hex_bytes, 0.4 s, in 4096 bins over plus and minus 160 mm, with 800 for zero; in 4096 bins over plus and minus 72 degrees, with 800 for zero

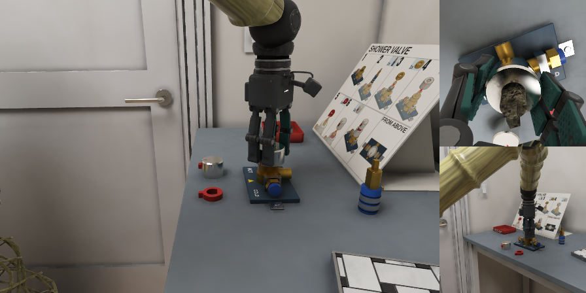R 94 202 552, 1 100 0, -59 1 -81, 56. Base. Camera 278, 0 33 94, 100 1 0

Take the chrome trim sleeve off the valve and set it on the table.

8097FF6B980080080097D800800800
